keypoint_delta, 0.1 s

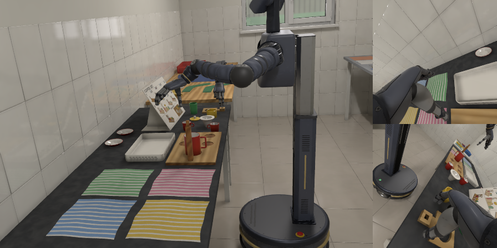R 199 640 2428, 0 100 0, -16 0 -99, 81, tips 15 -1 125, 23 94 125, 6 96 125, -10 41 66, -21 39 59. L -120 423 1653, -25 97 -5, 94 26 21, 96, tips 15 12 123, 21 -104 125, 4 -106 126, -13 -106 122, -28 -104 102. Base. Camera 706, -3 31 95, 100 8 0

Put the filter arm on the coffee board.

R500515500497500485502500516t500516501i500494501m500493500r500500497l500500498 L500500500496499499504501501t500500500i500498500m500500500r500501500l500499499 B500500500
